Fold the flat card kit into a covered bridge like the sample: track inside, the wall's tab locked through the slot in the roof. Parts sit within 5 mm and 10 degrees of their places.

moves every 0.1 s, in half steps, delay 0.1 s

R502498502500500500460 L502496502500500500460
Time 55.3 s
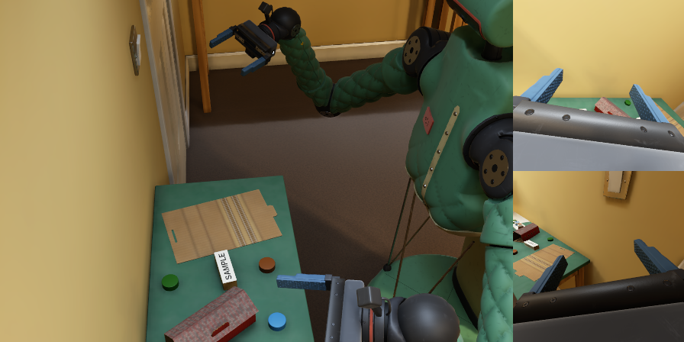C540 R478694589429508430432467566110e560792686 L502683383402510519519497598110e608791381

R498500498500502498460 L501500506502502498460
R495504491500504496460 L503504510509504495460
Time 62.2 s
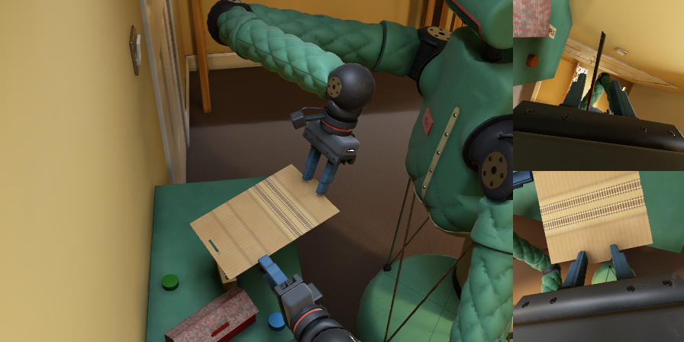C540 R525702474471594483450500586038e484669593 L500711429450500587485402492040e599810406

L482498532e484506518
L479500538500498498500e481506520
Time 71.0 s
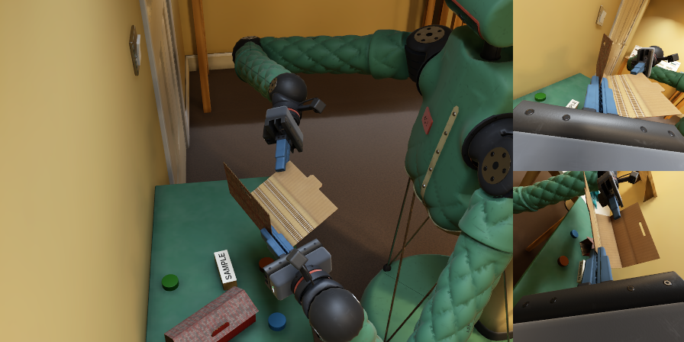C540 R509704487489527404463410478000e494728656 L501701442450499587586489550012e579812422

L502494502
L500478502
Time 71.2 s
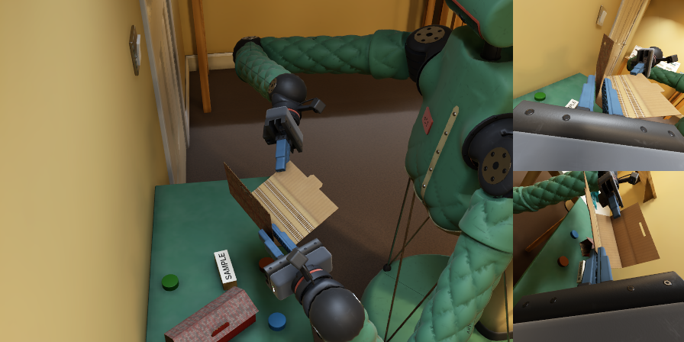C540 R510704487490527404463409478000e494729656 L501700442450499587586489549013e579812422

L500462500
L498454500
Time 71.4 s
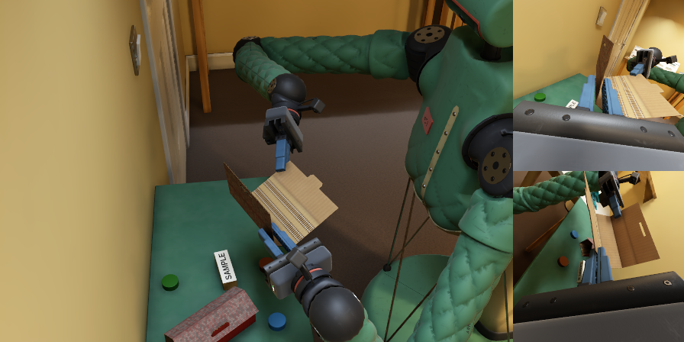C540 R509704487490527404463410478000e494729656 L501699442450499587586489549013e578811421

L498454500e467474486
L500470502e476486495
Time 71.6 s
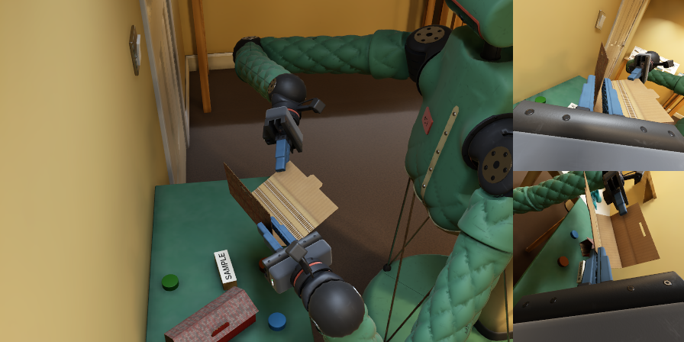C540 R509704487490527404463410478000e494729656 L500694441450499587586489549013e575808418

L502488502
hold
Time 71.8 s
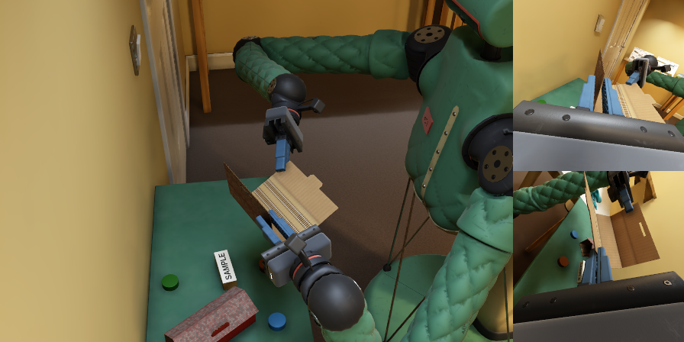C540 R509704487490527404463410478000e494729656 L500691441450499587586489549013e572806417

hold
L502496502500500500487
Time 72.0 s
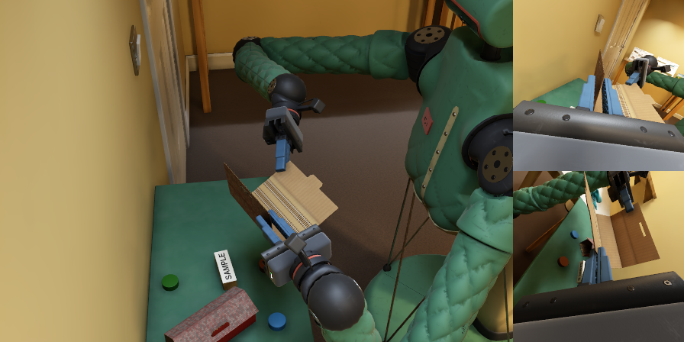C540 R510704487490527404463410478000e494729656 L500691441450499587586489549013e572806417

hold
hold
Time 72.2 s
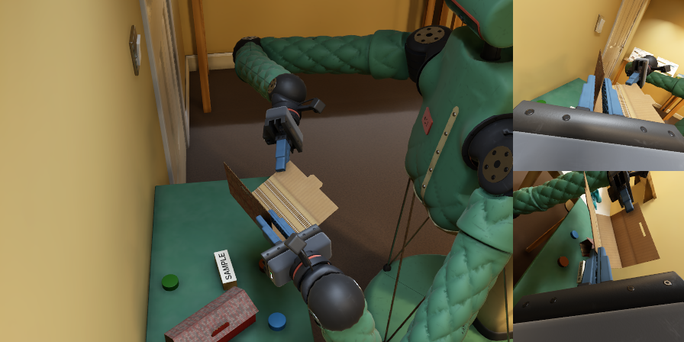C540 R510704487490527404463410478000e494729656 L500691441450499587586489549007e572806417

hold
R502496502500500500500 L504498502500500502500
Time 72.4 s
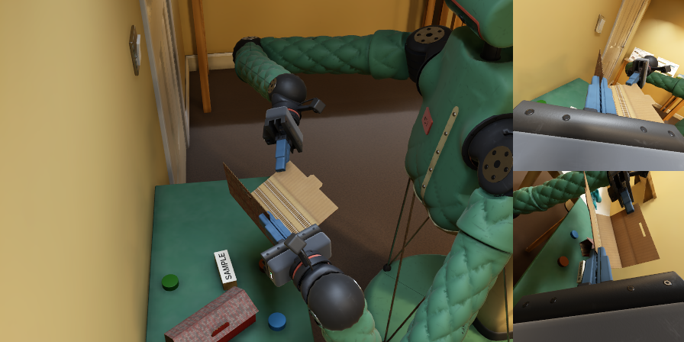C540 R509704487490527404463410478000e494729656 L500691441450499587586489550000e572806417

R502496502502500496500 L504502502495500509500
R502494502507500489500 L505508505490500519500
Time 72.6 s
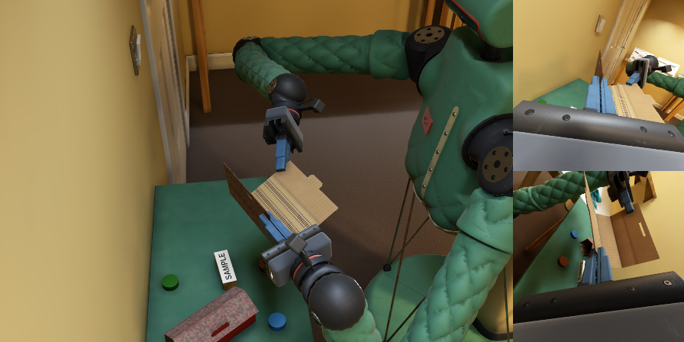C540 R509704487490527404463410478000e494729656 L500691441450499586586491550000e572806417

R500494500513500479500 L505518505482500530500
R500494500516500472500 L507528505475500539500
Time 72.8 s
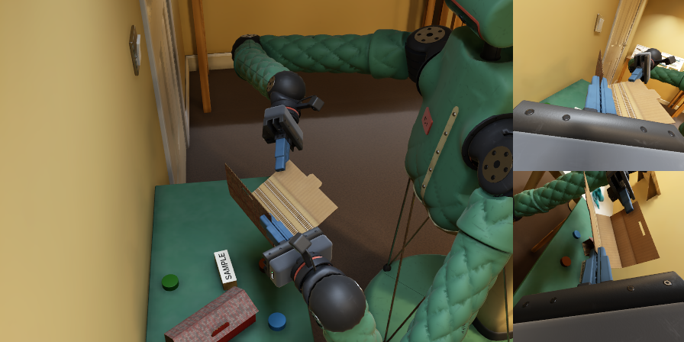C540 R509703487492531405458413475000e494727655 L501693442450499586586501550000e573807418

R500492500518500468500 L509532505472500545500e511526538
R500492500520500466500 L509534507472500547500
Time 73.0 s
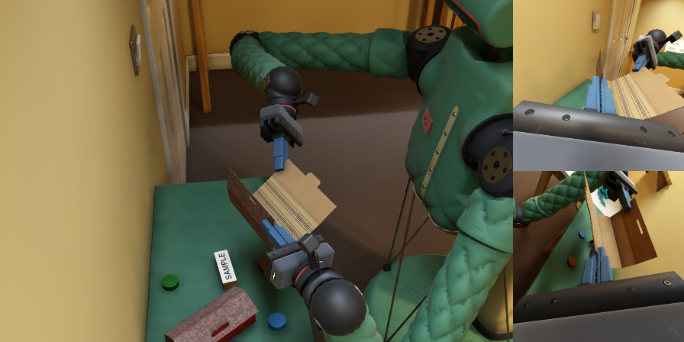C540 R509703486496538408448420470000e493723654 L501696442450499586585519549000e574809421

R498492502520500466500 L511536507472500549500
R498494500520500466500e490472485 L513538508472500549500
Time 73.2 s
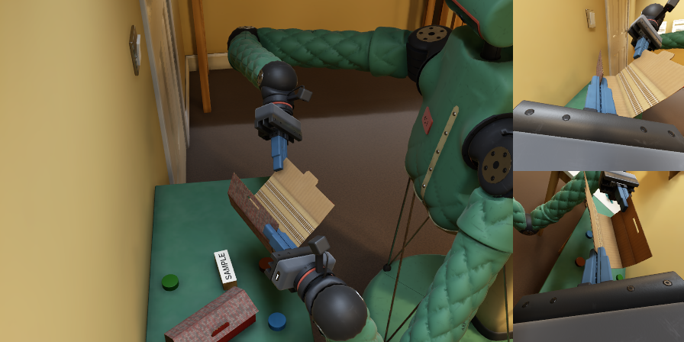C540 R509702486501545411438430464000e491718653 L502701443450499587580539546000e576812425

R498492500520500466500 L515536510472500547500
R498492500520500466500 L517536510470500547500e520530537
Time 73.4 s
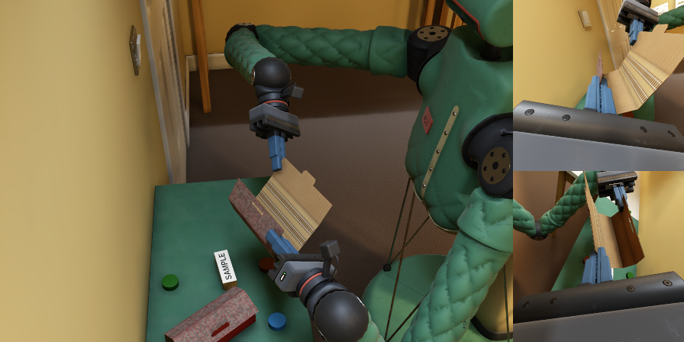C540 R508702486507551414430441459000e490715651 L504705443450499587571557541000e578815429

R498494500518498466500 L519538512470498547500e519528539
R496496500518500466500 L519536512470498547500e521526539
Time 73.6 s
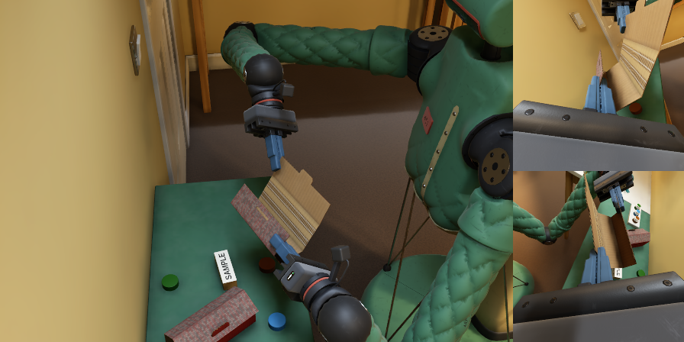C540 R508702485514556419423454455000e489712648 L505709444450499587559573534000e581818433

R498494500520500466500 L521536513470500549500
R498496500520500466500 L520536515472500547500
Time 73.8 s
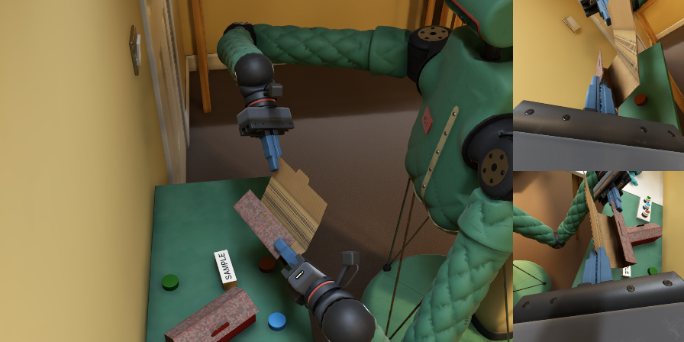C540 R507701485522560423418468452000e488711646 L507714446450499587544586526000e583821438

R496494500518500468500 L521532513472500545500
R496494500516500472500 L519526512475500539500e518516530
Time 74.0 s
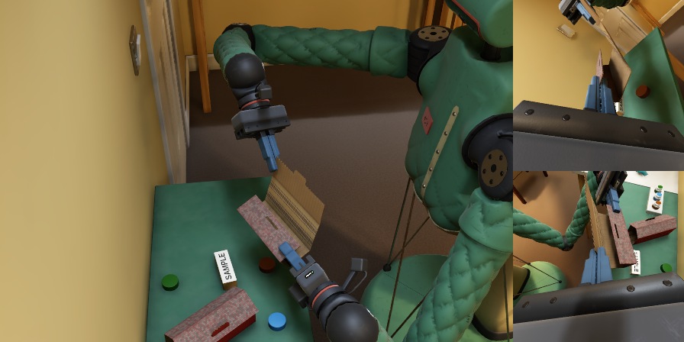C540 R507701485529562428415482450000e487710643 L510718447450499587528594517000e586824442

R498496500513500477500 L513516508483500526500
R500498500508500485500 L504500502
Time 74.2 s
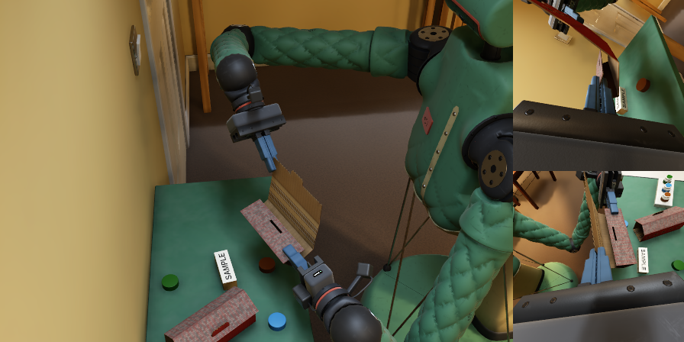C540 R506701485536563431414494450000e486710640 L511721448450500587515598509000e589825445

R500498502505500491500 L489474493508500487500
R502498502505500493500 L475450487518500470500
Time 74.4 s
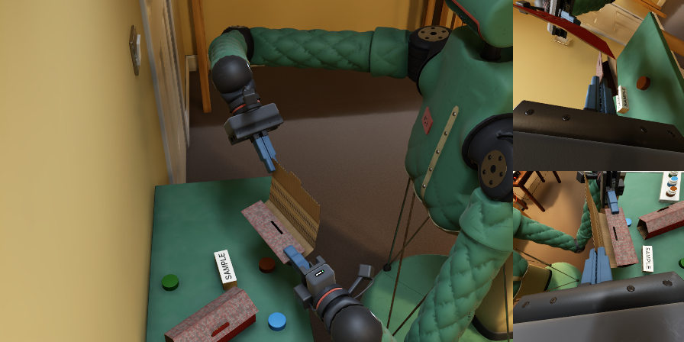C540 R506701484539563433414500450000e485710638 L510719447450500587517598510000e587825444

R502496502505500493500 L472432484523500459500e444460447
R500498502505500491500 L475424487526500455500e440456446
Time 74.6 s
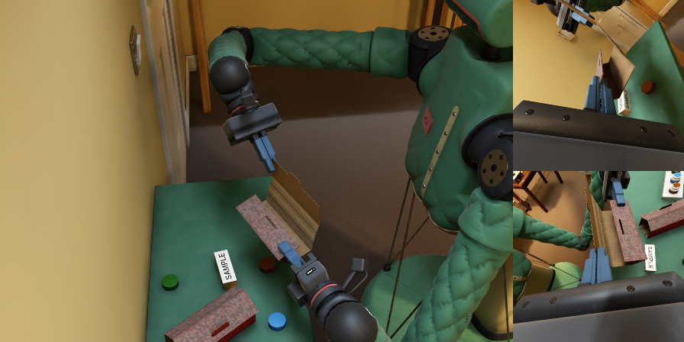C540 R506701484540563434414503450000e485710638 L508714446451500587527595516000e585823441

R500498502507500489500 L485418492523498461500e446454449
R500498502510498487500 L494422497515498474500e453458456
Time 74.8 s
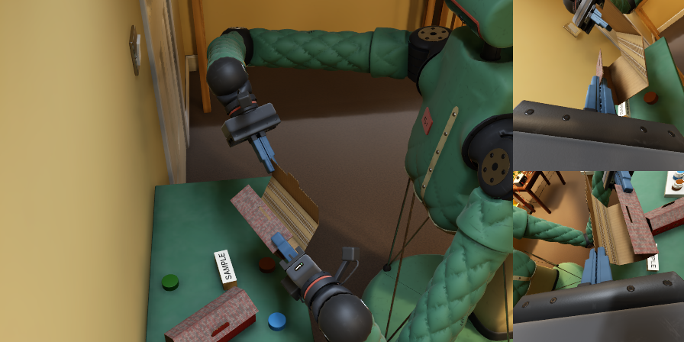C540 R505701484543563435414507450000e485711637 L505706444451500587543587525000e578818435

R502496500512498481500 L506436503502500498500e461466471
R500498500515500474500 L515446508487500521500e466474484
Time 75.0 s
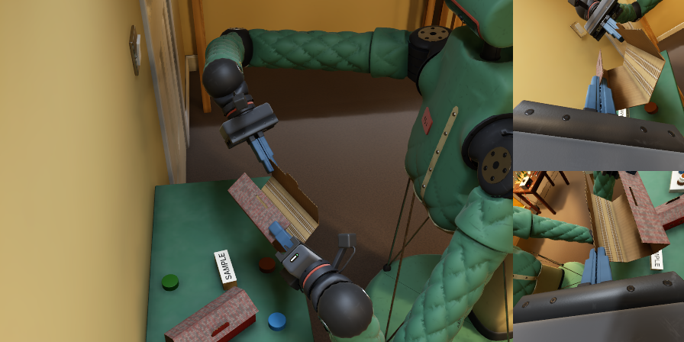C540 R505701484548562438415516450000e484711635 L505697444451500587548583528000e571811428

R498500500518500470500 L521456513478500536500e470480496
R496500500520500468500 L524462517474500545500e473484503
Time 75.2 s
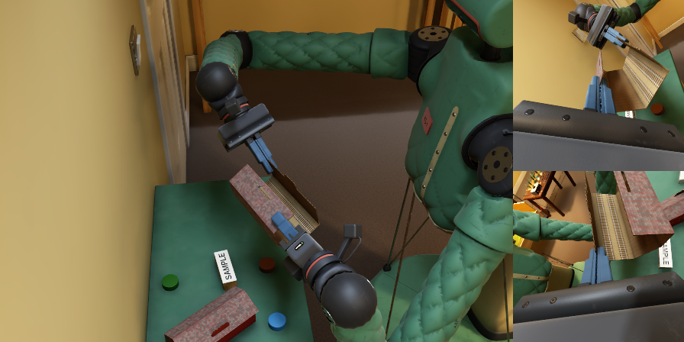C540 R505701484553561441416525451000e484711634 L506693445450500587541588523000e570810427

R496500500520498468500 L528466518472500549500e477490505
R498500500520498468500 L530470518472500549500e479490506
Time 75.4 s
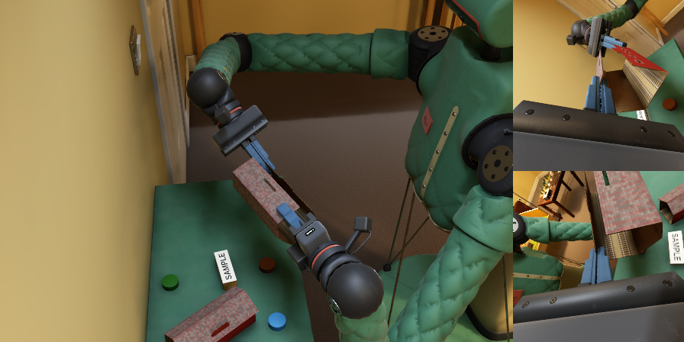C540 R504701484560558445420539453000e484712632 L509690447450500587524596514000e567808427

R498502500520500470500 L530474520472500547500e483494508
R498500500518500472500 L528480520475500543500e485496508
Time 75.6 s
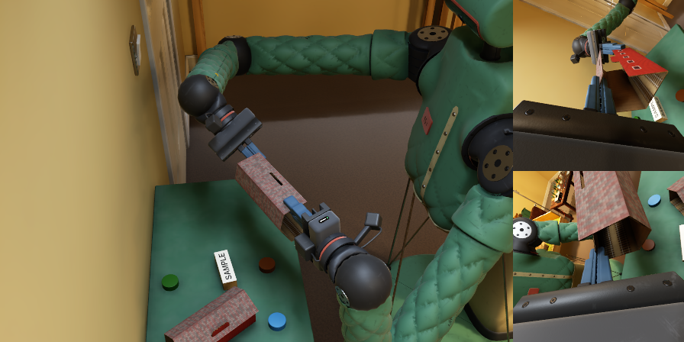C540 R504702483567554449426552456000e483713629 L512687448450500587506600504000e564806427

R500500500513500479500 L524486517480500532500e491498509
L517492512490502517500e497502508
